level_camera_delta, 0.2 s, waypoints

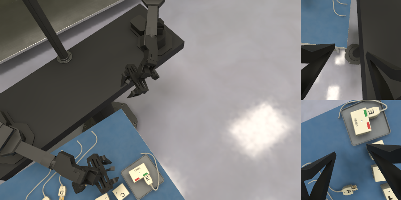R -182 1014 137, 36 91 20, 49 -1 -87, 65. L -135 970 489, -56 78 -26, -45 -3 89, 66. Camera 1127, -2 91 41, 100 2 0

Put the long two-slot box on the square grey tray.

done
